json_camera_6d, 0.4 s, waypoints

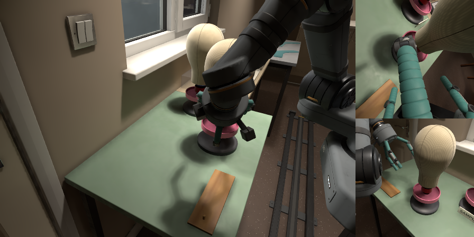R 131 5 662, 15 24 96, 22 -95 20, 127. Camera 546, 4 -84 -54
{"arm": {"position": [0.131, 0.005, 0.662], "rotation": [-0.964, -0.185, 0.193, 0.224, -0.953, 0.204], "gripper": 0.127}}

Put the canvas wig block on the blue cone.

{"arm": {"position": [0.131, 0.006, 0.660], "rotation": [-0.963, -0.185, 0.194, 0.224, -0.953, 0.205], "gripper": 0.128}}
